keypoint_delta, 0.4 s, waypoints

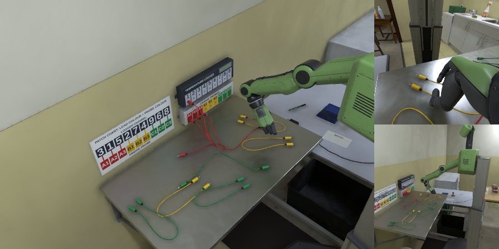R 313 973 1068, 45 89 6, 4 5 -100, 9, tips 17 30 106, 18 64 108, 6 43 74, -10 40 66. Base. Camera 1030, -5 65 76, 100 8 0

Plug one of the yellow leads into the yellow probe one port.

R506493506509498494507496485t500500500i500500500m500500500r501500499 B500500500
